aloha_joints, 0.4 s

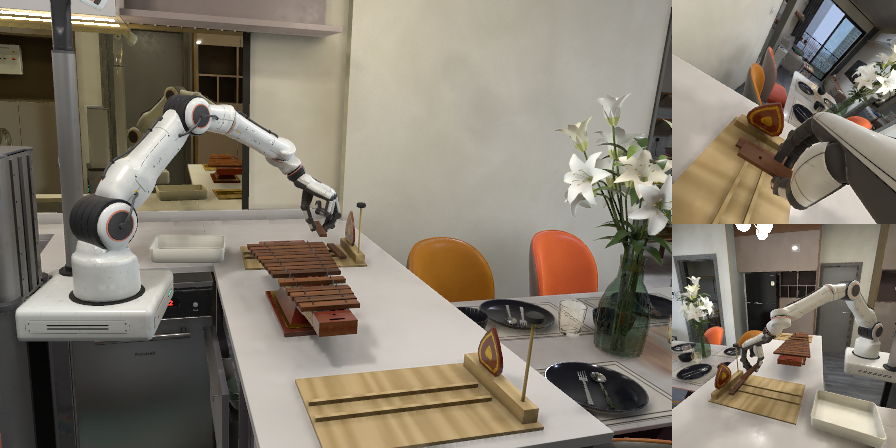R joints -51 41 72 -54 53 58, 616 540 120, 3 2 -100, 100 4 3, 19, tips 21 46 176, 34 86 178, 8 87 177, -14 58 83, -30 58 75. Torso joints 585. Base. Camera 444 -1319 589, 12 96 -24, 99 -11 5
[-0.884, 0.713, 1.262, -0.943, 0.925, 1.008, 0.14, 0.021, 0.046, 0.176, 0.034, 0.086, 0.178, 0.008, 0.087, 0.177, -0.014, 0.058, 0.083, -0.030, 0.058, 0.075, 0.585, 0.000, 0.000, 0.000]

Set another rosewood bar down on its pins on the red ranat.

[-0.847, 0.534, 1.411, -1.008, 1.097, 1.089, 0.03, 0.024, 0.072, 0.167, 0.032, 0.073, 0.173, 0.008, 0.075, 0.172, -0.014, 0.059, 0.080, -0.030, 0.059, 0.073, 0.585, 0.000, 0.000, 0.000]
